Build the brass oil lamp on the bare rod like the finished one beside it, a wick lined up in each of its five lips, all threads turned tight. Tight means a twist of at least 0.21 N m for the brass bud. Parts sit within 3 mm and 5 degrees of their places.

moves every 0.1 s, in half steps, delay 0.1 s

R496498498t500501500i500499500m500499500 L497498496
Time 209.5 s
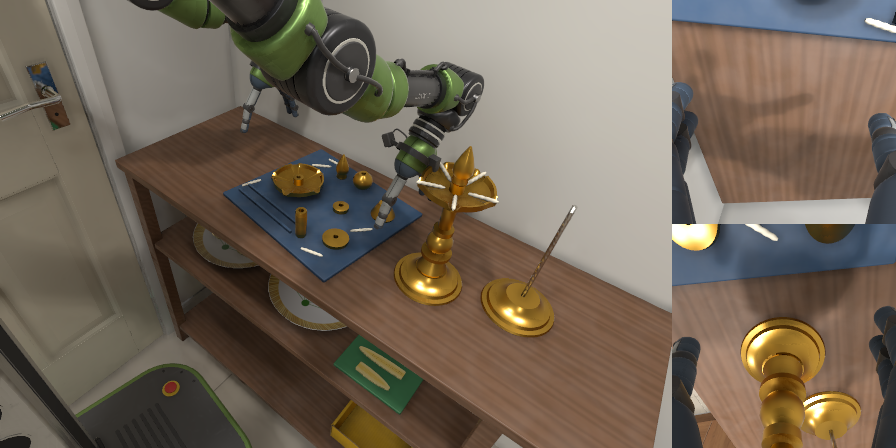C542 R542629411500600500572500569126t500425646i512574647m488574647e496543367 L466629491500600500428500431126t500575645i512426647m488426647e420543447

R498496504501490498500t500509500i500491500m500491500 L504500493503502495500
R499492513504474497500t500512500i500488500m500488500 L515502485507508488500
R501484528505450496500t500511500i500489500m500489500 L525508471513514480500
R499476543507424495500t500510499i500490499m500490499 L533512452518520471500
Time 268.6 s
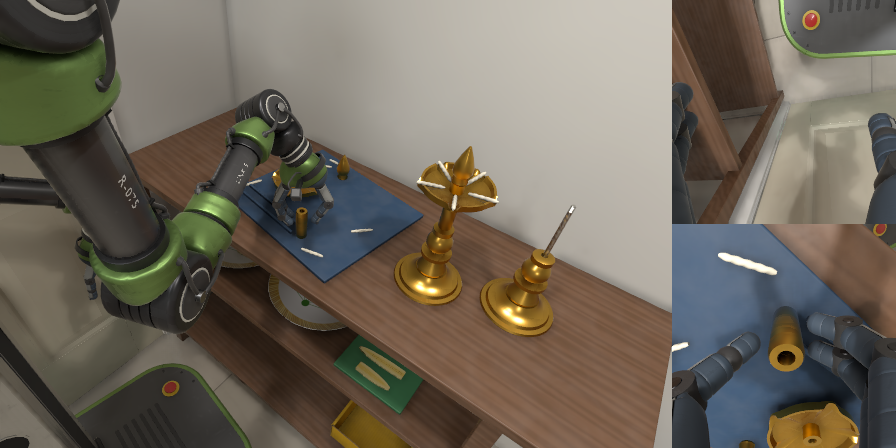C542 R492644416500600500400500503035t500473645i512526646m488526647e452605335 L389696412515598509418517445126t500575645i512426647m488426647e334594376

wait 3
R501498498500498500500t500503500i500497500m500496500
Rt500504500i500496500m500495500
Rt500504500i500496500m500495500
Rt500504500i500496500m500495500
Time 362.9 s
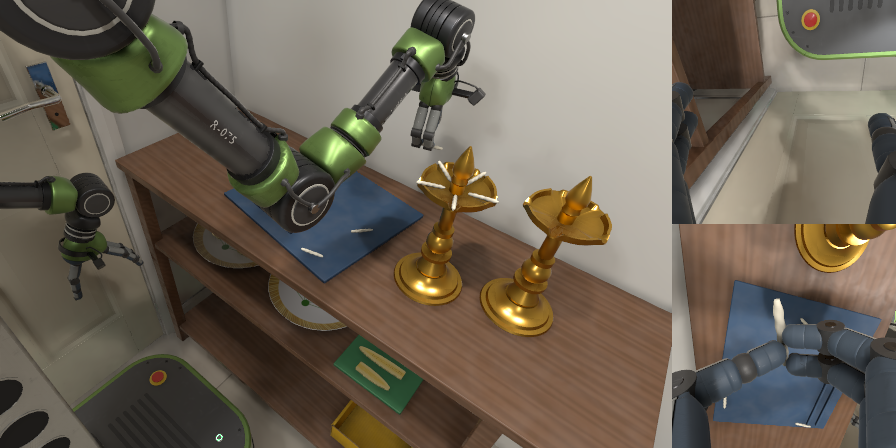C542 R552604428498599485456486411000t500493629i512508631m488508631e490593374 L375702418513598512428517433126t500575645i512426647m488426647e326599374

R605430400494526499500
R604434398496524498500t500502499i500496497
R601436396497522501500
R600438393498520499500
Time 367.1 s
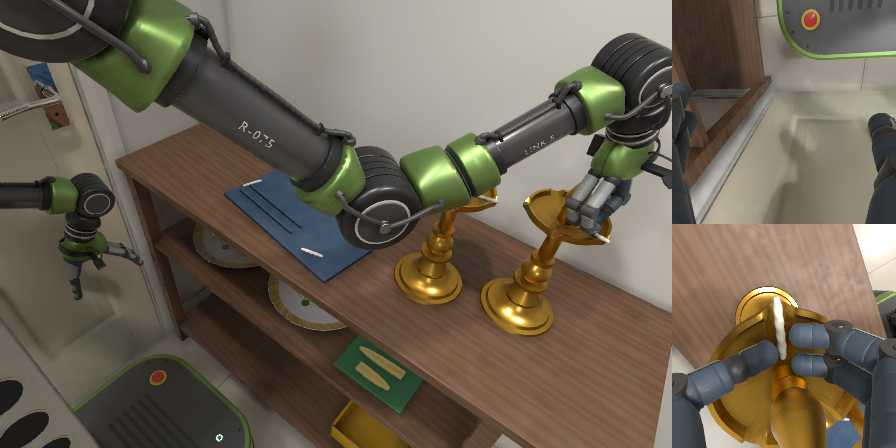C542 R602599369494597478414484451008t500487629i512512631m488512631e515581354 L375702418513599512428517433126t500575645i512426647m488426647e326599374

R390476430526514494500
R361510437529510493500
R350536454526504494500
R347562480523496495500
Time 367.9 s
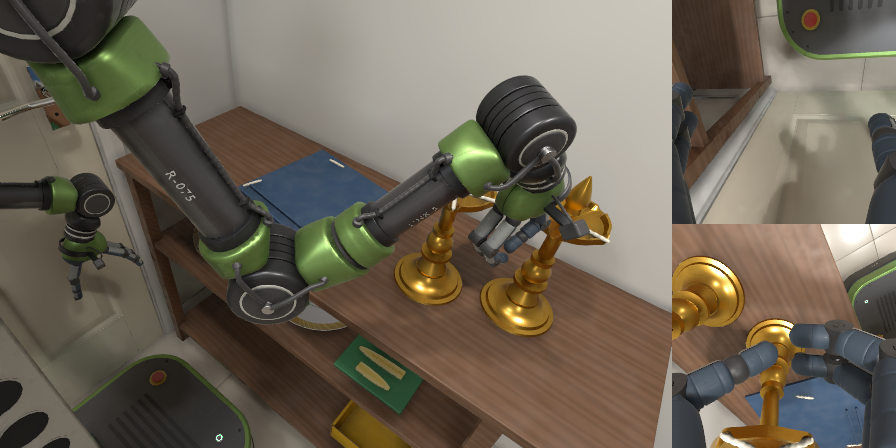C542 R563606357500600502412501453008t500487629i512512631m488512631e481605341 L375702418513598512428517433126t500575645i512426647m488426647e326599374

R367592539508478502500
R372588555506474501500
R376580571502468501500
R383572589500462500500
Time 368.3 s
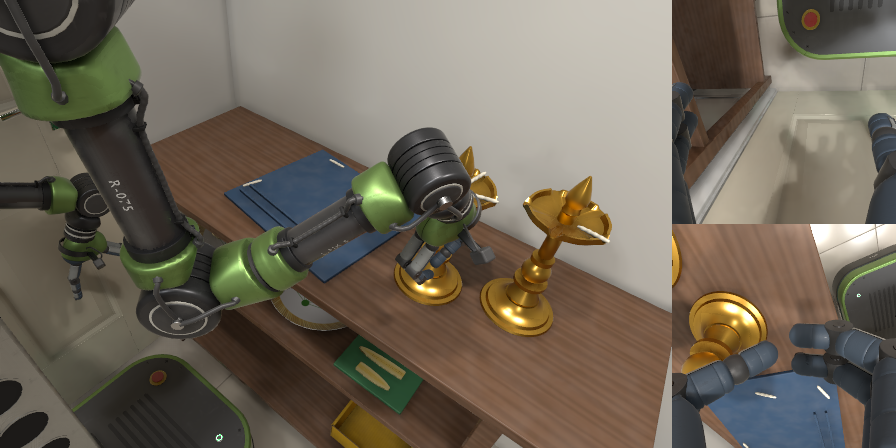C542 R541622363499600508418504443008t500487629i512512631m488512631e454611339 L375702418513598512428517433126t500575645i512426647m488426647e326599374

R387564602496458500500
R390558609494456499500
R392554614492454498500
R394554615493454496500
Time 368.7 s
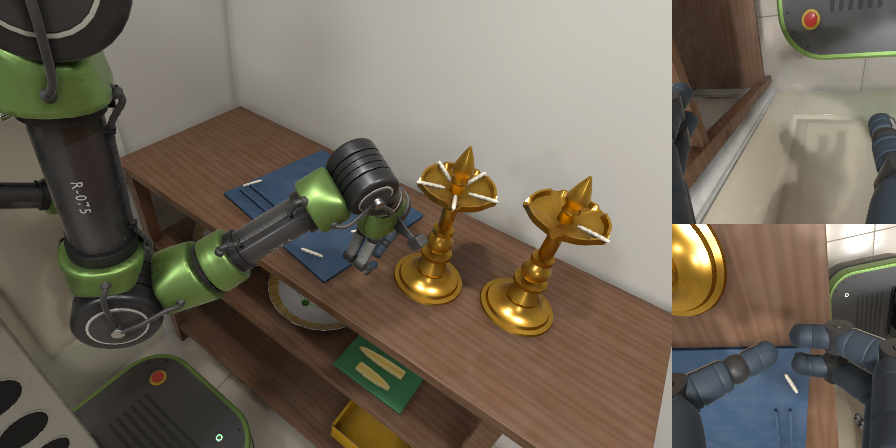C542 R522634379498600505433503426008t500487629i512512631m488512631e437610333 L375702418513598512428517433126t500575645i512426647m488426647e326599374

R398556611495456497500
R413556592496464498500
R435552569498472499500
R461536542
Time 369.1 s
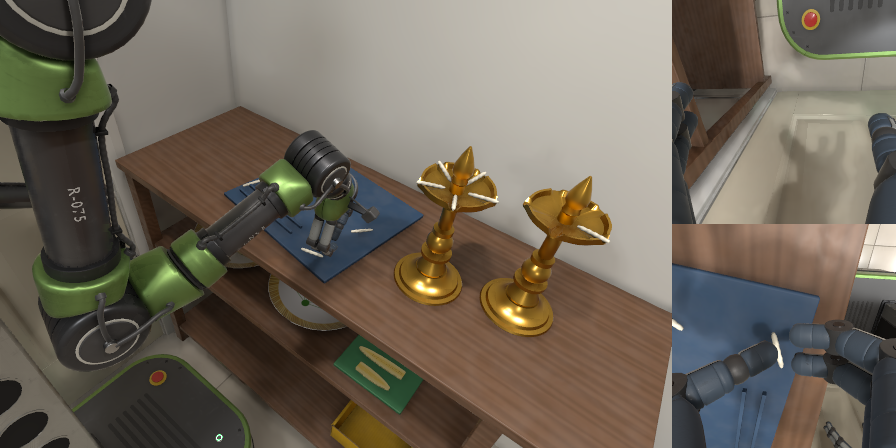C542 R505643397500600500454500411008t500487629i512512631m488512631e434609326 L375702418513598512428517433126t500575645i512426647m488426647e326599374

hold
R494506506
hold
hold
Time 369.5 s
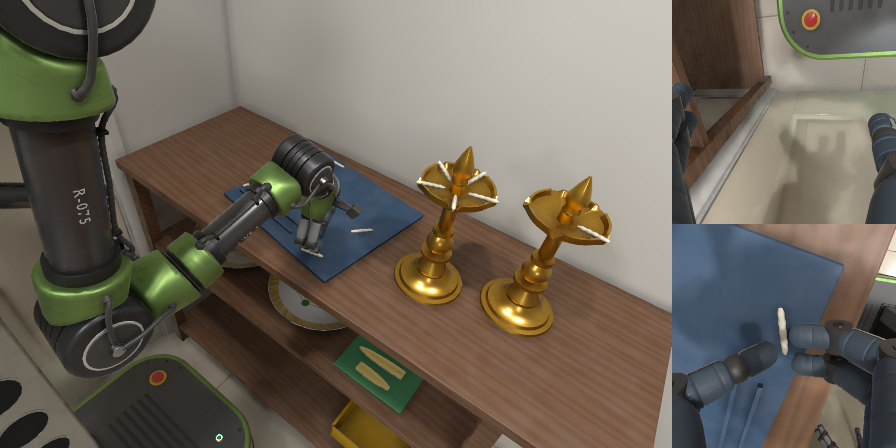C542 R500647402500600500460500408008t500487629i512512631m488512631e435609324 L375702418513598512428517433126t500575645i512426647m488426647e326599374

hold
hold
hold
R501500503
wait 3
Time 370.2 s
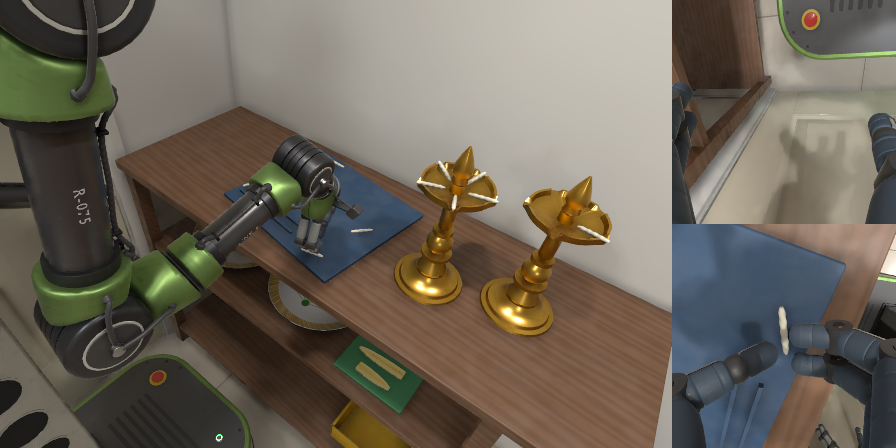C542 R500648402500600500460500408008t500487629i512512631m488512631e435609324 L375702418513598512428517433126t500575645i512426647m488426647e326599374

hold
R501514498t500495500i500504500m500505500
R501530498
R501544498m500504500
R500546500
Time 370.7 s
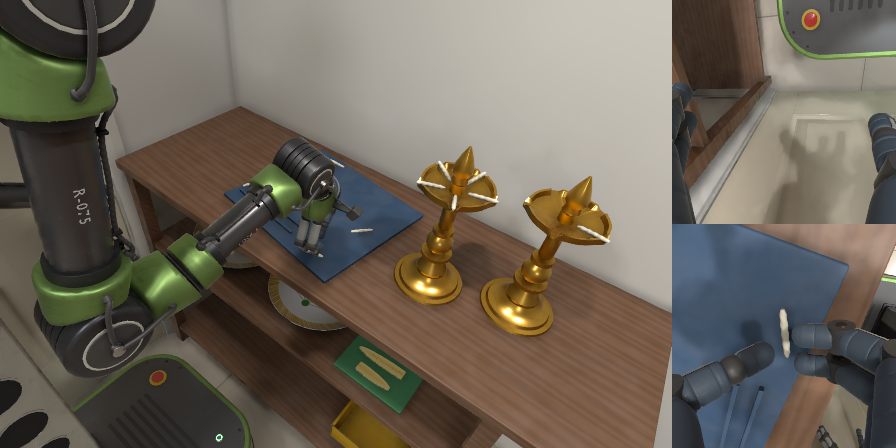C542 R500650402500600500460500408014t500484629i512515631m488515631e435609324 L375702418513598512428517433126t500575645i512426647m488426647e326599374

R498540499
R498532499
hold
hold
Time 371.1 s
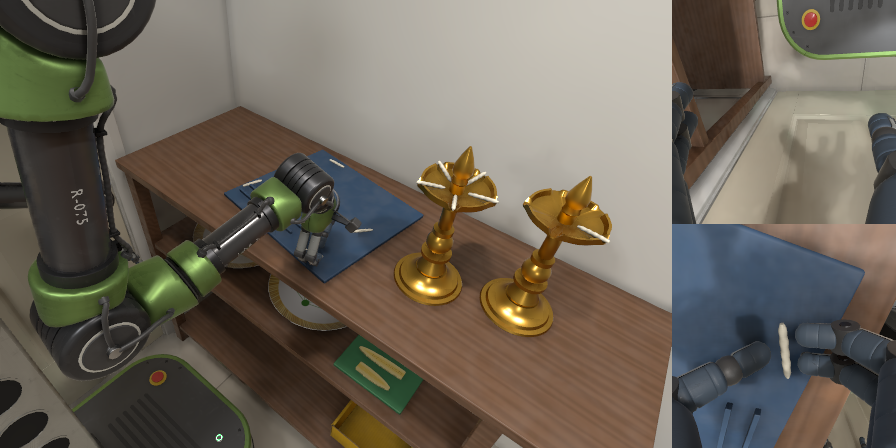C542 R500656402500600500460500408017t500482630i512516631m488517631e435609323 L375702418513598512428517433126t500575645i512426647m488426647e326599374

R500502500
hold
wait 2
Rt500505500i500494500m500495500
hold
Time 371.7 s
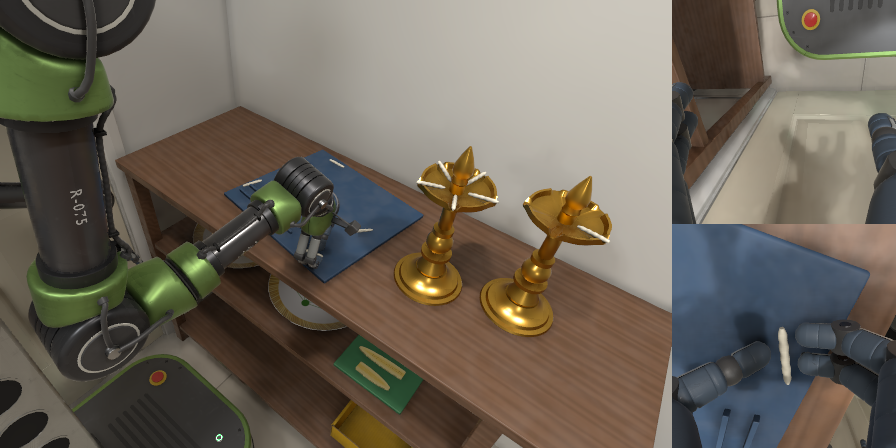C542 R500658402500600500460500408017t500482629i512516631m488516631e434609323 L375702418513598512428517433126t500575645i512426647m488426647e326599374

Rt500505500m500495500
Rt500505500i500494500m500495500
R500500500500498500500t500505500i500494500m500495500
Rt500505500i500494500m500495500
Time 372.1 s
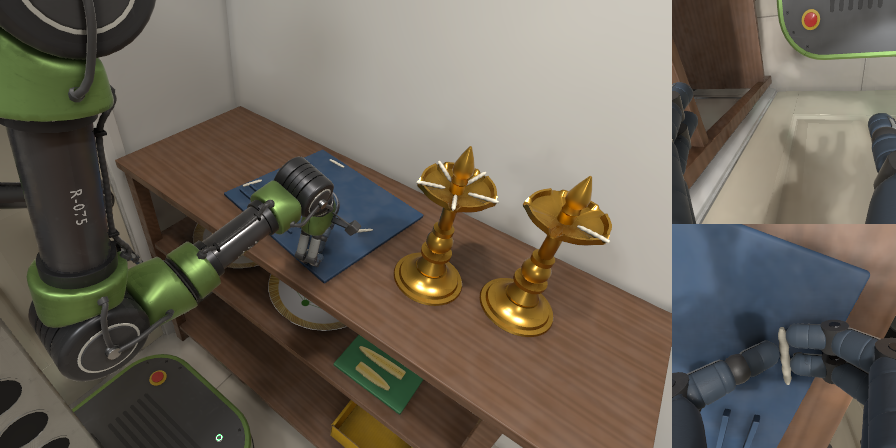C542 R500658402500600500460500408004t500489629i512509631m488510631e434609323 L375702418513598512428517433126t500575645i512426647m488426647e326599374

Rt500505500i500496499m500494499
R499498497t500501499i500499499m500499499
R499492497t500502497i500497497m500498497
R499482497
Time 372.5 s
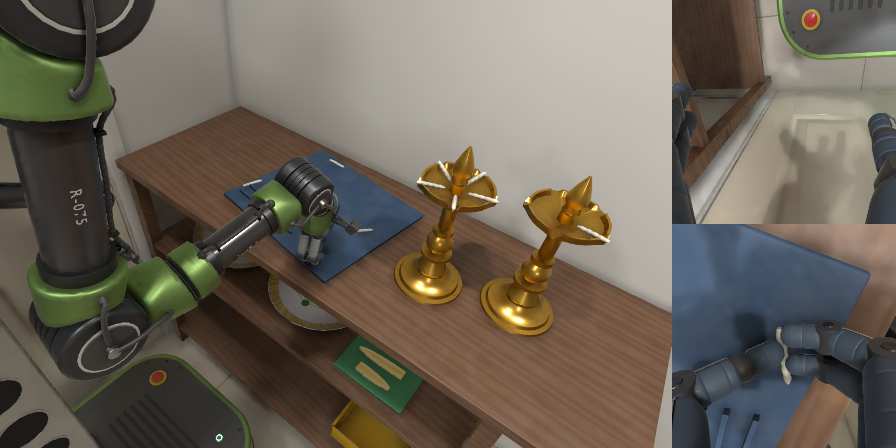C542 R500658402500600500461500408000t500491630i512507632m488508631e434609323 L375702418513598512428517433126t500575645i512426647m488426647e326599374

R502470496t500504498i500496498m500497499
R510460490500502500500
R535446465504508502500m500497499
R561436438508514507500i500496498
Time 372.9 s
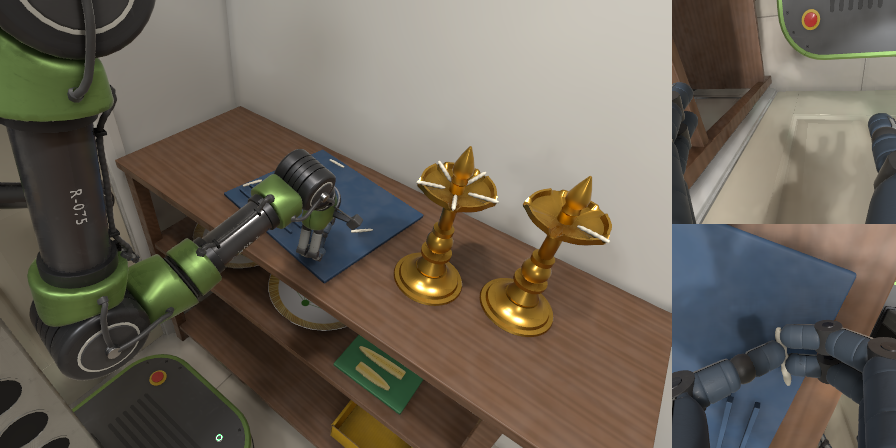C542 R501653401500600500461500408000t500492629i512506631m488508631e434609324 L375702418513598512428517433126t500575645i512426647m488426647e326599374

R587434413511520508500
R600436397513524509500
R605438391513526509500
R608438391513526509500
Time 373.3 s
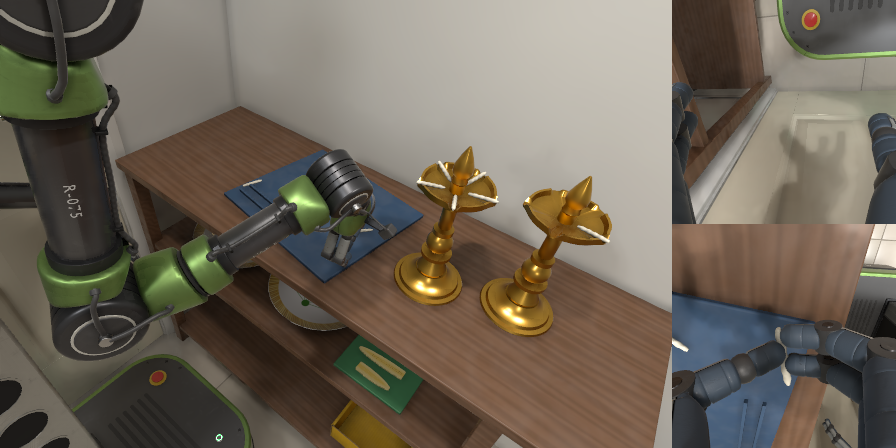C542 R515642387495600507450504413000t500492629i512506631m488508631e434610330 L375702418513598512428517433126t500575645i512426647m488426647e326599374

R609436393513526509500
R611432397511524508500
R616426406510520508500
R619420417507514508500
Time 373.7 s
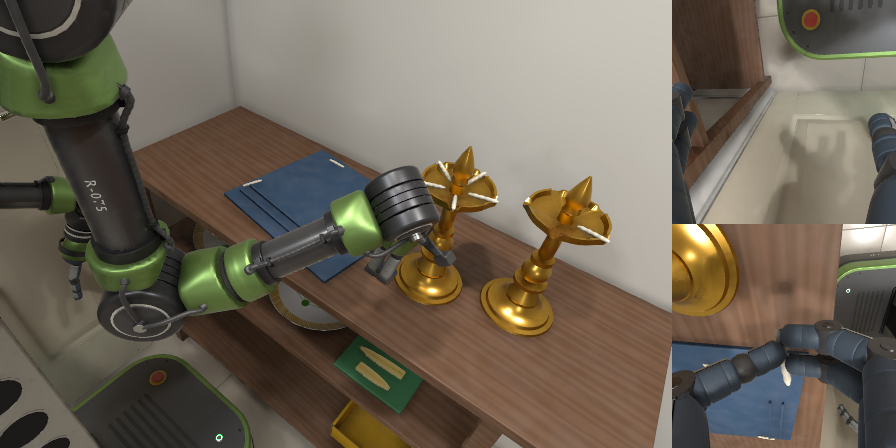C542 R533631370491598517438508422000t500492629i512506631m488508631e446611337 L375702418513598512428517433126t500575645i512426647m488426647e326599374

R621410437502508508500
R620402456499502506500
R618392485495496504500
R612388512492490502500
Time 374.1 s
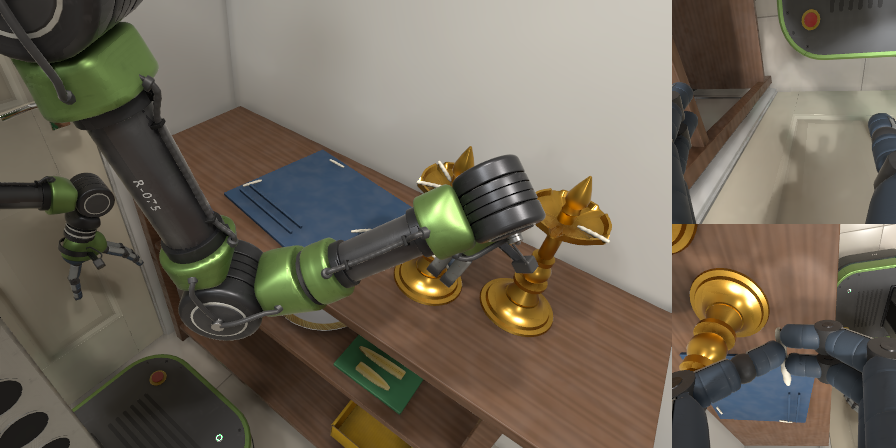C542 R554616360488597519434506425000t500492629i512506631m488508631e471608338 L375702418513598512428517433126t500575645i512426647m488426647e326599374

R609388539488482500500
R608396561483474502500
R609410580479464505500
R608426589475460509500
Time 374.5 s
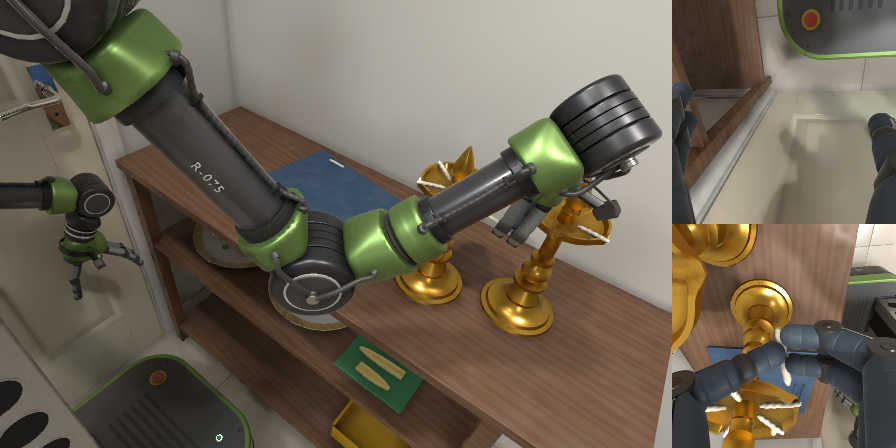C542 R573599366484598510443499418000t500492629i512506631m488508631e498597340 L375702418513598512428517433126t500575645i512426647m488426647e326599374

R592452585475460509500
R572476569477466508500t500502500i500495497m500496498
R542494544486478504500
hold
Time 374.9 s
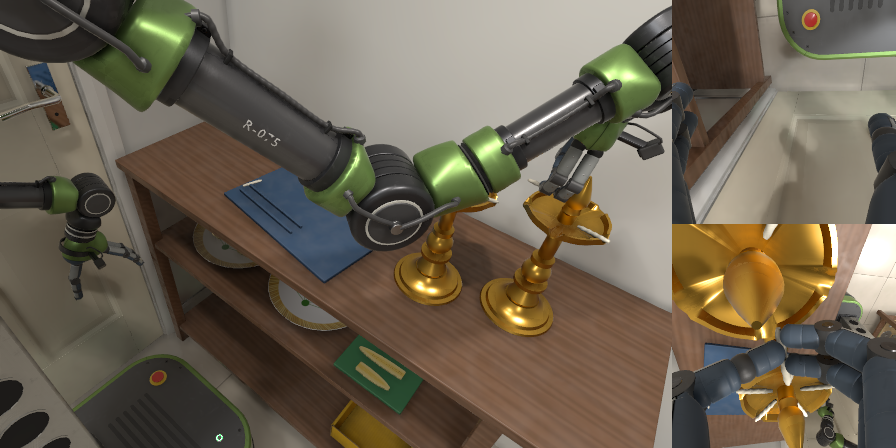C542 R588591380478597492462484409000t500492629i512506631m488507631e519578351 L375702418513599512427517433126t500575645i512426647m488426647e326599374

hold
hold
hold
hold
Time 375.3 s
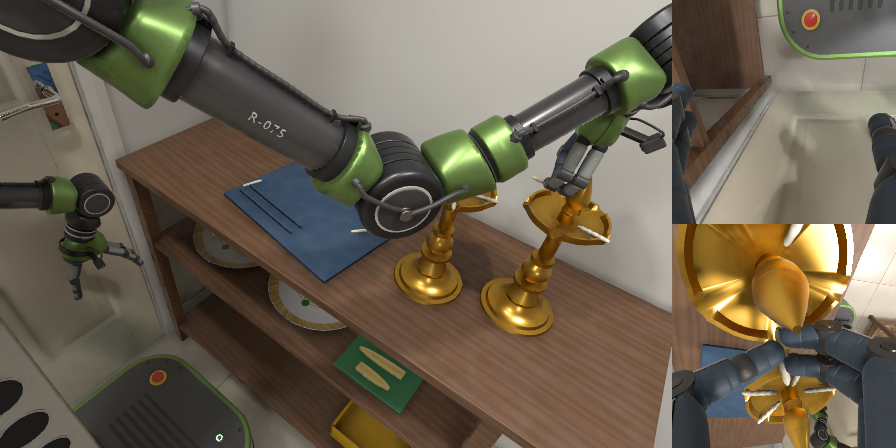C542 R589591381478597490465483408000t500492630i512506632m488507631e521575354 L375702418513598512428517433126t500575645i512426647m488426647e326599374

R497498501
hold
R496496500
R494496499
hold
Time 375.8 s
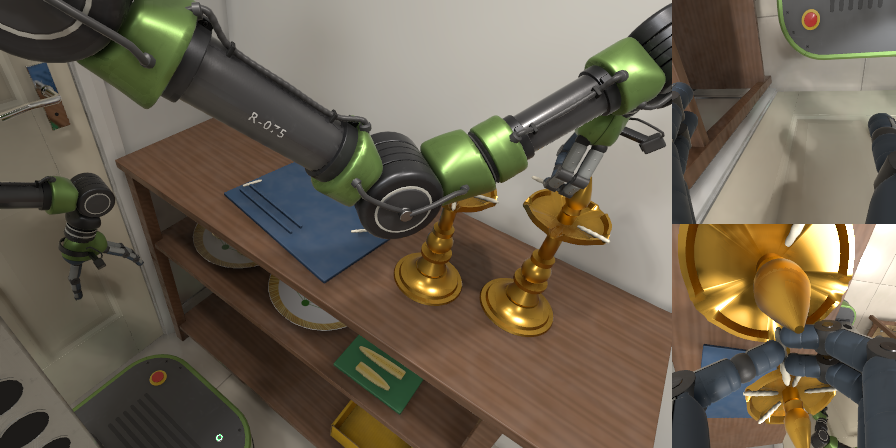C542 R589591381478597490465483408000t500492630i512506632m488507631e521575354 L375702418513598512428517433126t500575645i512426647m488426647e326599374

hold
hold
R499512497498502499500
R500526496498504499500
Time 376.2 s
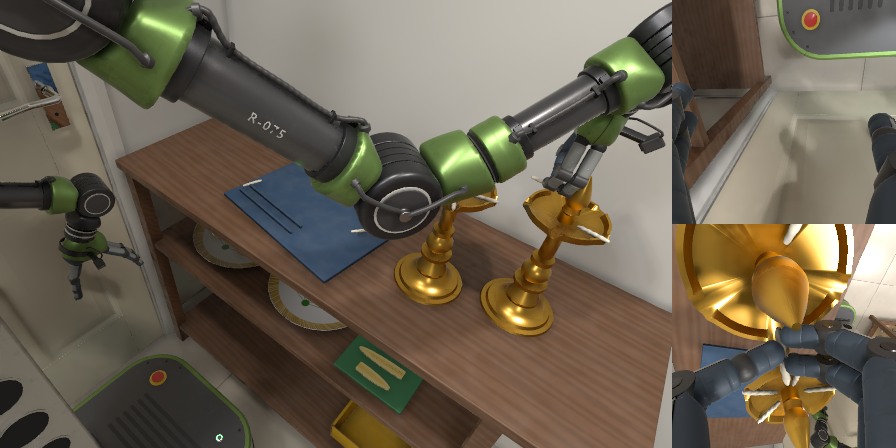C542 R589591381478597490465483408000t500492630i512506632m488507631e521575354 L375702418513598512428517433126t500575645i512426647m488426647e326599374

R500538496
R499540497498504499500
R499538497
R498532499
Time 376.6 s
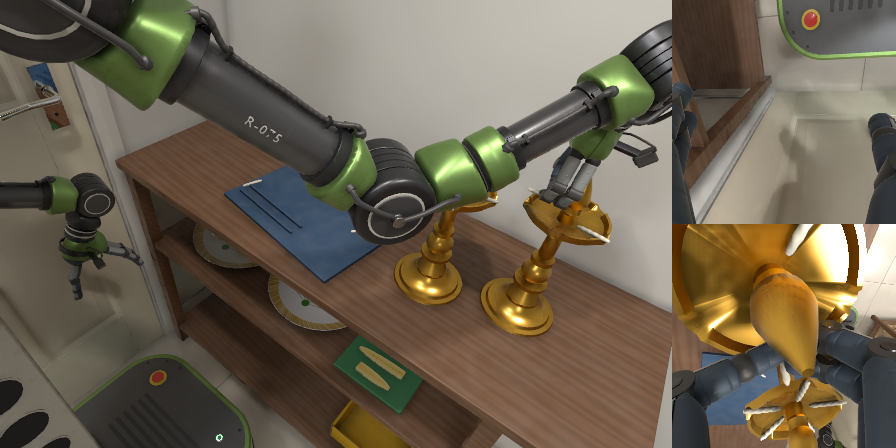C542 R590598380478597490462482409000t500492630i512506632m488507631e519577353 L375702418513598512428517433126t500575645i512426647m488426647e326599374

R498524499
R497516501
hold
R496502500
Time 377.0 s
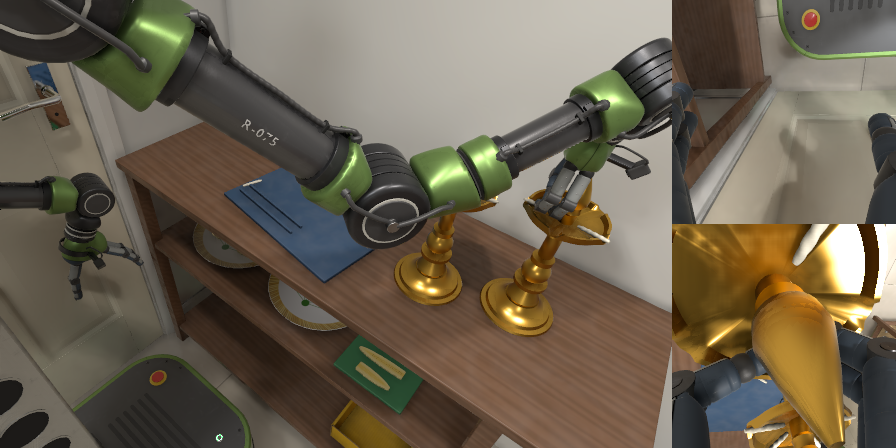C542 R590602380478597490462482409000t500492630i512506632m488507631e518579353 L375702418513598512428517433126t500575645i512426647m488426647e326599374

hold
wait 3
Rt500501499i500497498m500499499
Rt500499500i500499500m500499500
Rt500498500i500502500m500502500
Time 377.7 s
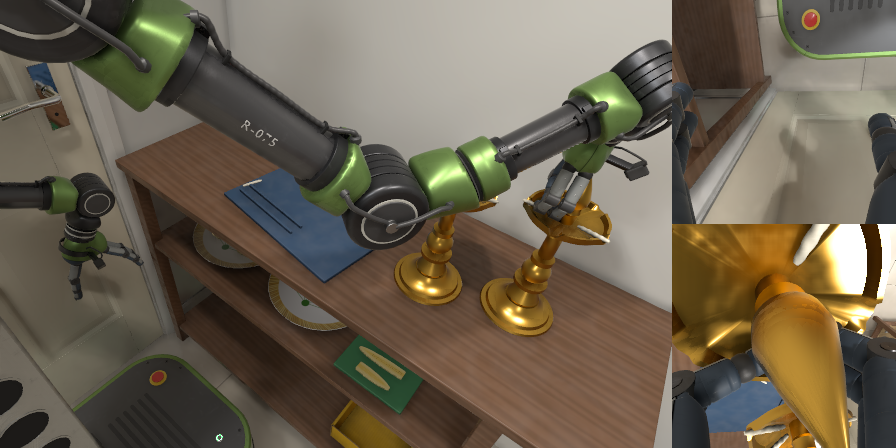C542 R590602380479597490462482409000t500492630i512506632m488507631e517579353 L375702418513598512428517433126t500575645i512426647m488426647e326599374

R498498499500498500500t500497500i500503500m500503500
Rt500496500i500505500m500505500
R498496499t500497500i500506500m500504500
R496488500
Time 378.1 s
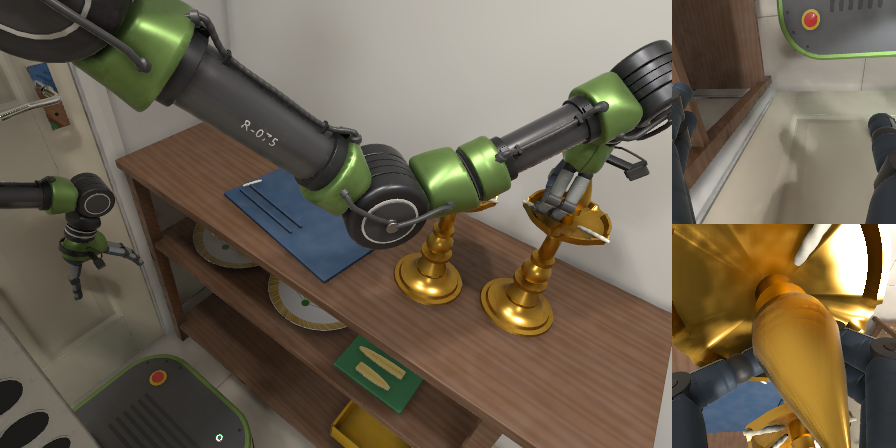C542 R590602380479597490463482409004t500489630i512509632m488510631e518579353 L375702418513598512428517433126t500575645i512426647m488426647e326599374

R493476501i500502499
R482456504504502497500
R468438508509504491500
R435422514517508482500
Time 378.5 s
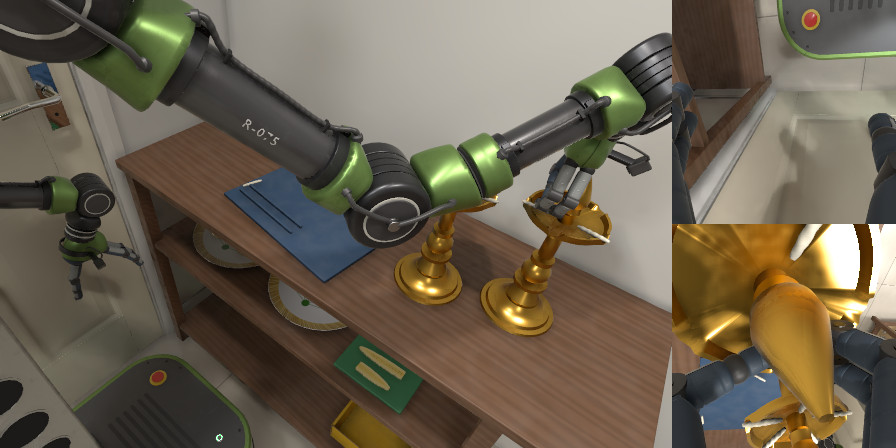C542 R589599380479597490463482409008t500487630i512513631m488512631e518578353 L375702418513598512428517433126t500575645i512426647m488426647e326599374

R403414522523512474500
R376414530528512470500
R363420537528508470500
R357440545522502473500
